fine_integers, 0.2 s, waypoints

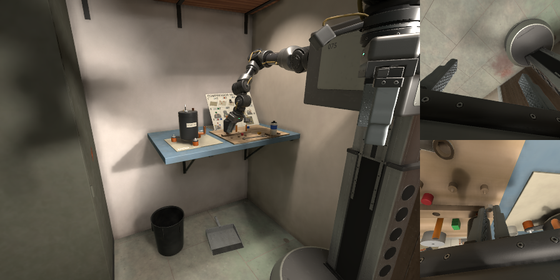R 297 -606 61, 25 -38 -89, 84 54 0, 13. L 401 299 283, 0 0 -100, -73 -69 0, 110. Base. Camera 716 525 356, -24 -93 -28, -97 25 -3
29709,-60588,6103,13016,23813,-3055,1269,40103,29912,28345,28807,-12451,38,11000,0,0,0

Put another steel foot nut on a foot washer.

30439,-59246,10618,10122,24992,-2372,848,40077,29989,28340,28805,-12465,74,11000,-10,-1,4
